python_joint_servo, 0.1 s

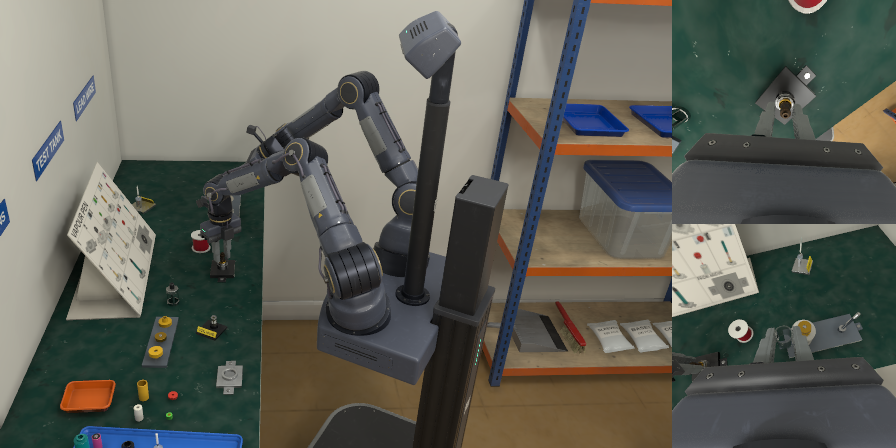R joints -10 40 -26 91 75 21 82, 665 -227 195, 70 27 -66, 36 -93 0, 24. L joints -45 78 -52 68 39 59 158, 565 4 55, 0 0 -100, -38 -92 0, 25. Torso joints 541. Base. Camera -421 1386 1159, 35 -79 -50, -90 -44 5
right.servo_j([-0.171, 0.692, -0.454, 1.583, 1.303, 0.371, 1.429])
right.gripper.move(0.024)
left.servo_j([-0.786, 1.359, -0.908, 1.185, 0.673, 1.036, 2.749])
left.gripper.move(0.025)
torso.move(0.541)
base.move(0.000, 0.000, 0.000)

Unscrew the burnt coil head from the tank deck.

right.gripper.move(0.018)
left.servo_j([-0.766, 1.338, -0.855, 1.184, 0.610, 1.017, 2.512])
